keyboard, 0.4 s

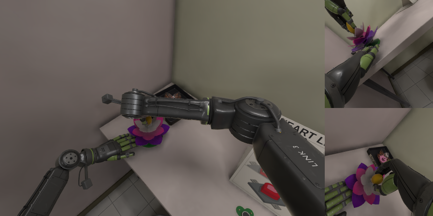R -57 512 391, 0 100 0, 32 0 95, 26, tips 14 24 124, 24 66 124, 6 65 124, -10 40 64, -21 39 58. L -173 671 300, 29 94 19, -78 34 -53, 29, tips 55 -104 74, 27 -143 97, 4 -153 102, -18 -145 98, -40 -123 85. Base. Head 7 49. Camera 1418, 0 75 66, 100 0 0

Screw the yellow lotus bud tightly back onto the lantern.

R> d1 s1 e20 x16 thumb 1 -1 1 index 0 -1 0 ring 0 0 -4 little -1 0 -2 L> x15
